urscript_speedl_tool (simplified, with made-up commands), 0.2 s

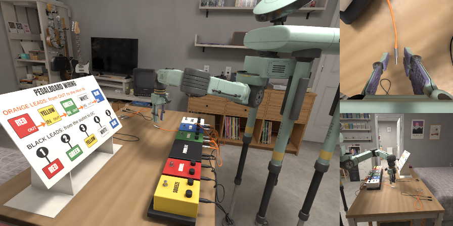R -45 390 1015, -1 100 1, -74 0 -67, 35. Base. Camera 1216, 2 33 94, 100 -5 0

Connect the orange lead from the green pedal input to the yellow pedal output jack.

speedl(in_tool([0.002, 0.001, 0.098, -0.01, 0.02, 0.00]), a=5)
rq_move(199)
set_base([0.000, 0.000, 0.00])
